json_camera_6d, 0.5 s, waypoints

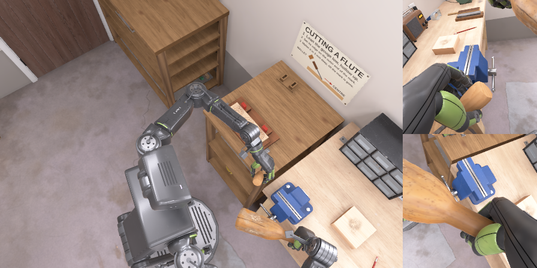R 338 416 1091, -28 66 70, 37 -59 71, 0, tips 14 47 120, 21 45 123, 5 43 121, -13 47 122, -27 47 108. L 248 188 1260, -15 72 68, -87 -42 25, 32, tips 15 -23 124, 22 -71 125, 4 -70 125, -13 -65 121, -27 -67 109. Base. Camera 2278, -2 -42 -91
{"right": {"position": [0.338, 0.416, 1.091], "rotation": [-0.886, -0.457, 0.081, 0.372, -0.594, 0.714], "gripper": 0.000, "thumb": [0.014, 0.047, 0.120], "index": [0.021, 0.045, 0.123], "middle": [0.005, 0.043, 0.121], "ring": [-0.013, 0.047, 0.122], "little": [-0.027, 0.047, 0.108]}, "left": {"position": [0.248, 0.188, 1.260], "rotation": [-0.465, 0.559, -0.687, -0.873, -0.419, 0.250], "gripper": 0.032, "thumb": [0.015, -0.023, 0.124], "index": [0.022, -0.071, 0.125], "middle": [0.004, -0.070, 0.125], "ring": [-0.013, -0.065, 0.121], "little": [-0.027, -0.067, 0.109]}, "base": [0.000, 0.000, 0.000]}

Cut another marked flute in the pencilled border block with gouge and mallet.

{"right": {"position": [0.336, 0.416, 1.089], "rotation": [-0.884, -0.465, 0.059, 0.363, -0.600, 0.713], "gripper": 0.000, "thumb": [0.025, 0.082, 0.098], "index": [0.017, 0.013, 0.101], "middle": [0.005, 0.036, 0.117], "ring": [-0.013, 0.047, 0.122], "little": [-0.027, 0.047, 0.108]}, "left": {"position": [0.247, 0.188, 1.259], "rotation": [-0.466, 0.559, -0.686, -0.873, -0.419, 0.251], "gripper": 0.017, "thumb": [0.018, -0.059, 0.111], "index": [0.021, -0.050, 0.119], "middle": [0.005, -0.058, 0.121], "ring": [-0.012, -0.061, 0.120], "little": [-0.028, -0.068, 0.109]}, "base": [0.005, -0.001, 0.023]}
